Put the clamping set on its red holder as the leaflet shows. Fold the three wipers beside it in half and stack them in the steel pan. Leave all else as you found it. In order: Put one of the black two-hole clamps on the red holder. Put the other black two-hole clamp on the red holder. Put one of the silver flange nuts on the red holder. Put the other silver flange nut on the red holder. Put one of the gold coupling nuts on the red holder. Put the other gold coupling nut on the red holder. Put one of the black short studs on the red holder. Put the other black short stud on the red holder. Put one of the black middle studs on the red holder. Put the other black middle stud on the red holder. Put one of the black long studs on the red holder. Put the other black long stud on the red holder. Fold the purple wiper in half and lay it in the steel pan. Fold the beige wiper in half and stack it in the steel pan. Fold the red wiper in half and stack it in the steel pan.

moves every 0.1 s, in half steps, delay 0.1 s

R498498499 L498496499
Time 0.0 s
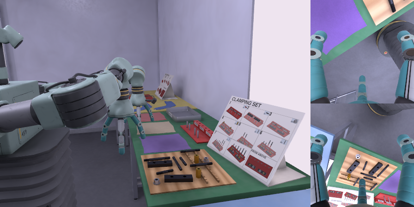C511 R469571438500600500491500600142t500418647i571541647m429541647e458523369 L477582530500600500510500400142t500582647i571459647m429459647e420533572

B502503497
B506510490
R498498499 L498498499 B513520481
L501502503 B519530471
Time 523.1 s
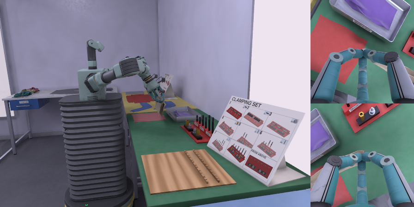C511 R509573624550586495431537438000t500492644i506502644m491504645e464513559 L500574680546586520586463464001t500510644i507497643m492496644e466513737

R527496561501498494500 L527496561501500494500
R527496561501500494500 L525496560502500492500
R527496561502500492500 L526496563502498492500
R527496561502500492500 L524498562502498492500
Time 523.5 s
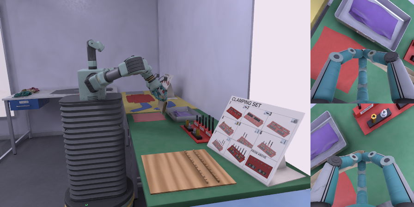C511 R514573636554584497433540438000t500492644i506502644m491504645e471512568 L506573691550584521584460464001t500510644i507497643m492496644e465515747

R527496561501498494500 L524496562501498494500
R527498561499498493500 L525496560501500494500e490534553
R527496561499498493500 L527496561501500494500
R527496561502500492500 L527498561501500494500
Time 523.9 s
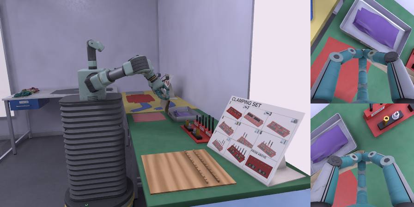C511 R520573646557582497435543438000t500492644i506502644m491504645e477511578 L510573702553582522583457464001t500510644i507497643m492496644e463518756

R527496561502500492500 L527496561502498492500
R527496560502498492500 L527496561502498492500
R530496559502498492500 L529496556502500492500
R535496554502498492500 L536496553500500491500
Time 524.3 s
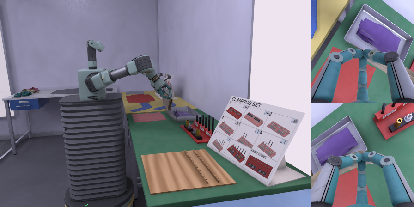C511 R524573655560580498436546438000t500492644i506502644m491504645e481512588 L515573711555580523581454464001t500510644i507497643m492496644e461523764

R541498546502500492500 L542498545501500489500
R548498539501500489500 L550498538501500489500
R556498527502500488500 L557498525502500488500
R560498520502500488500 L560498518502500488500
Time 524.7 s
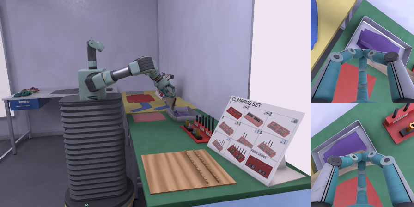C511 R532573665564577499439550438000t500492644i506502644m491504645e484513597 L523573720560577523578450464001t500510644i507497643m492496644e459528770

R561498512502500488500 L561498512502500488500
R562498510503500486500 L561498509502500488500
R562498510503500486500 L561498509503500486500
R561498512503498486500 L561498509503500486500
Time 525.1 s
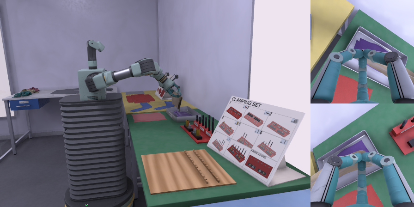C511 R544573667570572500443555439000t500492644i506502644m491504645e486516600 L534573723565572524575445463001t500510644i507497643m492496644e460533769

R561498512502498488500 L561500512503500486500
R562498510502500488500 L561500512502500488500
R562500510502500488500 L561500512502500488500
R562500510502500488500 L561500509502500488500
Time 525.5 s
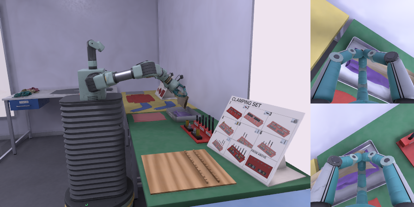C511 R555573670574567501447560440000t500492644i506502644m491504645e487520603 L546573725570567526571440462001t500510644i507497643m492496644e462537766

R561502512502500488500 L560502511502500488500
R562502510501500489500 L560502511502500488500
R561506512501500489500 L560506511501502489500
R562506510501500489500 L561506512501502489500
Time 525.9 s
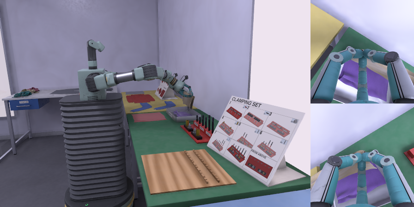C511 R565573672578563502451563440000t500492644i506502644m491504645e489525608 L555574726574562526567437462001t500510644i507497643m492496644e464540762

R561508512503500490500m516492491e507530542 L562506510501500489500
R561506512503500490500e505526546 L561506509503500490500
R561506509503500490500e503518549 L560506511502500492500
R560506511501498489500i486494492 L557506512502500492500
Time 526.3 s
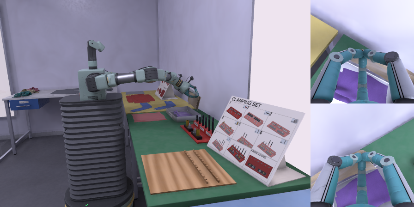C511 R578575674582558502454567441000t500492644i507502644m492503645e490529614 L568576729577558527563433461001t500510644i507497643m492496644e466542757

R553504510500498491500m516492490 L553506510500500491500
R547504509502500492500 L545504508500500491500
R536502505 L535502507
R523500503 L522500505501500494500
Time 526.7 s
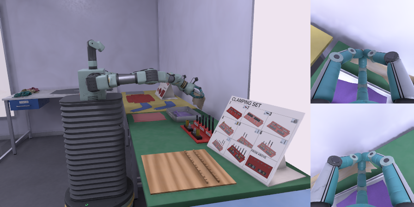C511 R588577676584554503458569441000t500492644i507502644m492503645e490533621 L578577730580554527560431461001t500510644i507497643m492496644e468544749

R511498501499500497500 L510498503
hold
hold
R496496500501500498500
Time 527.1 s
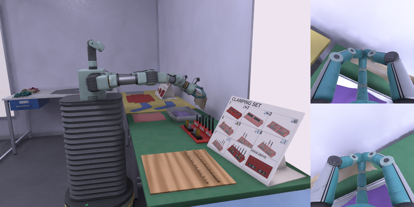C511 R590577676585553503459570441000t500492644i507502644m492503645e490535625 L581577731581552527559430460001t500510644i507497643m492496644e469545746

hold
hold
hold
hold
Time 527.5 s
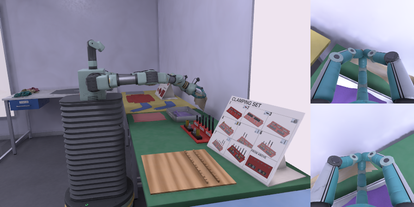C511 R590577676585552503459570442000t500492644i507501644m492503645e490535625 L581577731581552527559430460001t500510644i507497643m492496644e469545746

hold
R495496497 L495496497
hold
hold
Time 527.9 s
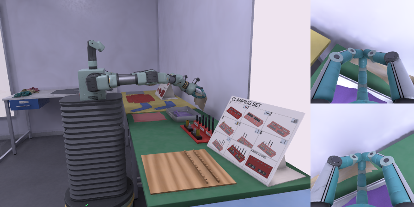C511 R590577676585552503459570442000t500492644i507502644m492503645e490535624 L581577731581552527559430461001t500510644i507497643m492496644e469545746

hold
L494498499
hold
hold
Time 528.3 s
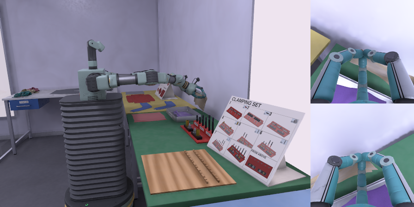C511 R590577676585552503459570442000t500492644i507501644m492503645e490535624 L580577731581552527559430461001t500510644i507497643m492496644e469545746

hold
R496502500 L496502500
R494510499 L496508500
R494518499 L496518500
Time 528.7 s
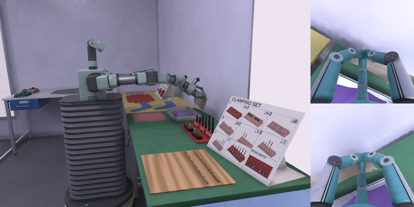C511 R590577676585552503459570442000t500492644i507501644m492503645e490535624 L580578731581552527559430461001t500510644i507497643m492496644e469545746

R495526497501500498500e500516509 L494526499
R496530498e500516513 L494530499501500498500
R494534499500500496500e500516513 L494532499
R494534499e501526512 L493534501
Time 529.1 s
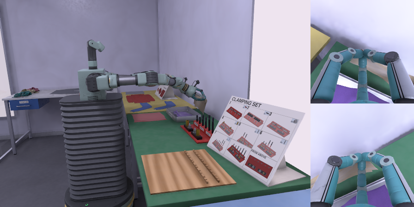C511 R590582676586552503459571442000t500492644i507501644m492503645e490536624 L580583731581552527559429460001t500510644i506497643m492496644e469547746

R492536498 L491536500501500498500
R490534497 L489534499
R487530495 L485530499
R478526495501500503500 L477528497499500502500
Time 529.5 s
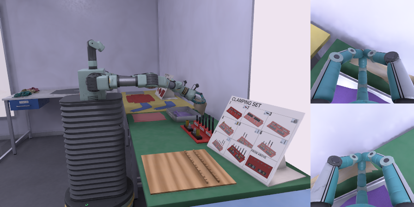C511 R589588676586551503460571442000t500492644i507502644m492503645e491539625 L579589731581551528558429460001t500510644i506497643m492496644e468551746

R470522493499500506500 L469520495498500504500
R465514493498500508500 L464512495498502508500
R463508494497500510500 L461508493497500510500
R461504493499500511500 L460506495499500511500
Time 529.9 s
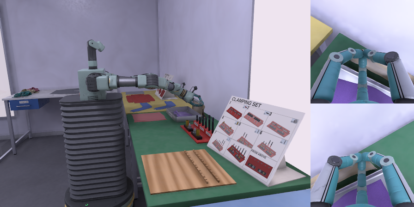C511 R586592675585553503459570442000t500492644i507502644m492503645e491540622 L576593730580553527559430460001t500510644i506497643m492496644e467553750

R461504493498500512500 L461506493498500512500
R462506491498500512500 L463506494498500512500
R463506494497500514500 L463504494497500514500
R463506494497500514500 L461506493498500517500
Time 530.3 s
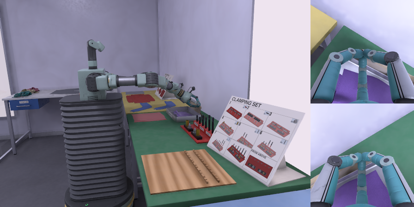C511 R579594674581559502453566441000t500492644i507502644m492503645e491538618 L569595729576559526565434461001t500510644i506497643m492496644e466553754

R463506494498500517500 L463506494498500517500
R463508492497500519500 L463508494498500517500
R463508494497500519500 L463508494498500517500
R467508494496500516500 L465506493498500517500
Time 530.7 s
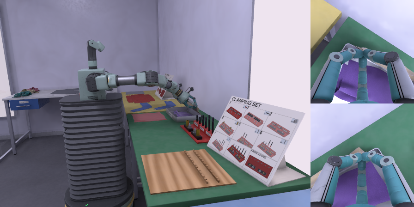C511 R573596673575566501448561440000t500492644i507502644m492503645e491535616 L563596728571566525570439462001t500510644i506497643m492496644e465553756

R471506496497500514500 L471504494497500514500
R477504497498500512500 L478502495496500512500
R483502498 L483502498498500508500
R488500498500500504500
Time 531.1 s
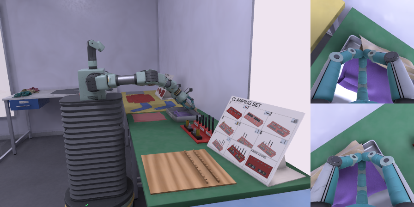C511 R568598672569572500443555439000t500492644i507502644m492503645e491534615 L558598727565572524575445463001t500510644i506497643m492496644e465552757

hold
hold
hold
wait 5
R494500499499500502500 L494498499500500504500
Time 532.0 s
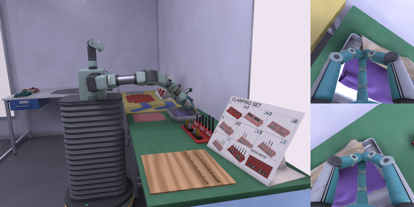C511 R567598672568574500442553439000t500492644i507502644m492503645e490533614 L557599726563574524576447463001t500510644i507497643m492496644e465552757

R489502499499500506500 L490502497499500506500
R485504499497500510500 L484504496497500510500
R481506497498500512500 L480506496498500512500
R477508497497500514500 L477508497497500514500
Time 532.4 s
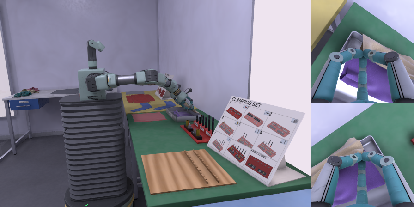C511 R566599671565576499440551438000t500492644i507502644m492503645e490533615 L556599726560576523578449464001t500510644i507497643m492496644e465551757

R475510496498500517500 L475508496498500517500
R473510495498500517500 L473510495498500517500
R473510495498500517500 L473510495497500519500
R473512495498500517500 L473512495497500519500
